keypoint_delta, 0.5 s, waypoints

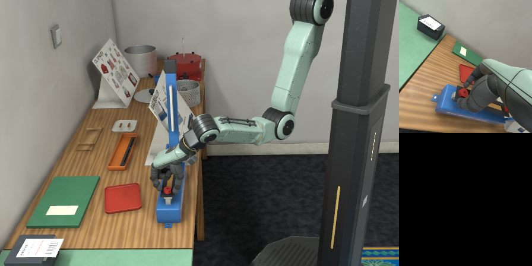R -137 824 1202, -4 100 2, -96 -4 27, 19, tips 19 29 149, 20 83 150, 8 52 88, -13 48 79. Base. Camera 941, -2 46 89, 100 4 0

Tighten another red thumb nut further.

R500500505495500516506500467t500500500i500499500m500501501r500500500 B500500500
